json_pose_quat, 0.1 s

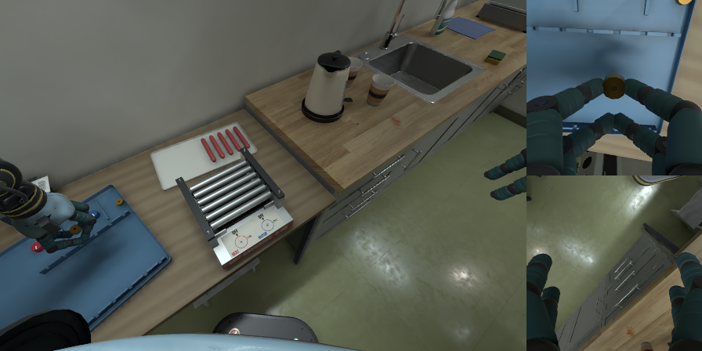R 327 -387 1071, 0 0 -100, 21 98 0, 112, tips 19 -66 131, 19 66 131, -19 66 131, -19 -66 131. L 284 430 861, 0 1 -100, 80 -60 -1, 13, tips 19 15 129, 19 -15 130, -19 -4 126, -19 5 126. Base. Camera 124 6 1348, 59 5 -81, 8 -100 0
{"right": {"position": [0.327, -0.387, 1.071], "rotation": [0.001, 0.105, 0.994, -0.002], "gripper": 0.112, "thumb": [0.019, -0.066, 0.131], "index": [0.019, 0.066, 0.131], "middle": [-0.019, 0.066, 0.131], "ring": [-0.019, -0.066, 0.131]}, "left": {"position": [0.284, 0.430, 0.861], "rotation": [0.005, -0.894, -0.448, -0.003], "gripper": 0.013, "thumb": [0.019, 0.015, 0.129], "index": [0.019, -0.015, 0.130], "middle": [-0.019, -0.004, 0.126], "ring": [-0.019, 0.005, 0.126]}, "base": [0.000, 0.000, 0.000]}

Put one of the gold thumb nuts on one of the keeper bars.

{"left": {"position": [0.304, 0.364, 0.870], "rotation": [0.000, -0.894, -0.447, 0.000], "gripper": 0.000, "thumb": [0.019, -0.012, 0.114], "index": [0.019, 0.027, 0.099], "middle": [-0.019, 0.026, 0.102], "ring": [-0.019, -0.025, 0.102]}}
